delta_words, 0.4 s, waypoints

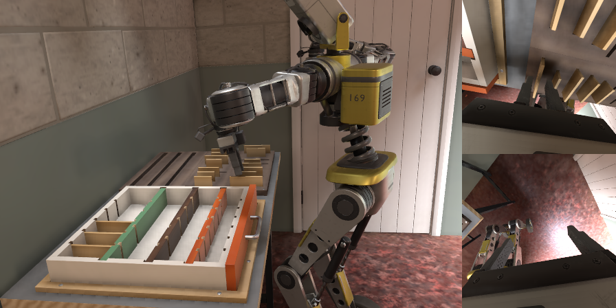R 354 245 1717, 0 100 0, 58 0 82, 110. L -1 401 1126, 23 97 -4, 17 0 99, 26. Base. Camera 455, -2 30 95, 100 6 0

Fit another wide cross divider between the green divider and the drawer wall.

L down 30 B500500500
